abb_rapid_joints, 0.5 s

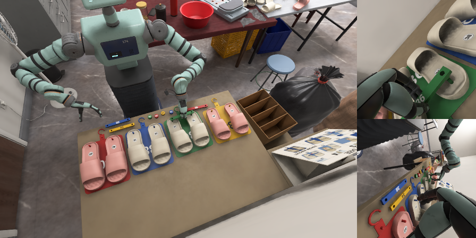R joints 4 78 -1 133 103 -55 -48, 399 -259 926, 54 1 -84, -1 100 0, 81, tips 12 -13 102, 18 92 103, 4 92 104. L joints 35 53 -29 118 62 -96 79, 505 235 859, 0 -1 -100, -100 1 0, 13, tips 14 -24 105, 17 -50 105, 4 -49 106. Torso joints 221. Base. Camera 993 47 1715, -48 16 -86, 32 95 0
T_ROB_R: MoveAbsJ [4.5,77.9,-1.3,133.1,103.4,-55.3,-47.9], vmax, fine, tool0;
T_ROB_R: g_MoveTo 80.6;
T_ROB_R: Set_thumb [12.3,-13.4,102.2];
T_ROB_R: Set_index [18.3,92.1,102.7];
T_ROB_R: Set_middle [3.7,92.0,104.3];
T_ROB_L: MoveAbsJ [35.4,52.9,-29.4,117.6,62.3,-95.9,79.0], vmax, fine, tool0;
T_ROB_L: g_MoveTo 12.9;
T_ROB_L: Set_thumb [13.7,-23.9,105.0];
T_ROB_L: Set_index [17.2,-49.8,105.0];
T_ROB_L: Set_middle [3.8,-49.0,105.6];
Set_torso [221.4];
Set_base [0.0,0.0,0.0];

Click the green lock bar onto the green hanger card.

T_ROB_R: Set_thumb [12.4,-13.3,102.3];
T_ROB_R: Set_index [18.3,91.3,103.2];
T_ROB_R: Set_middle [3.8,92.3,104.3];
T_ROB_L: MoveAbsJ [34.3,52.5,-29.9,116.4,60.3,-93.1,76.7], vmax, fine, tool0;
T_ROB_L: g_MoveTo 0.0;
T_ROB_L: Set_thumb [14.2,-38.8,101.0];
T_ROB_L: Set_index [17.6,-41.9,102.8];
T_ROB_L: Set_middle [4.0,-42.4,102.9];
Set_base [0.0,-0.1,0.0];
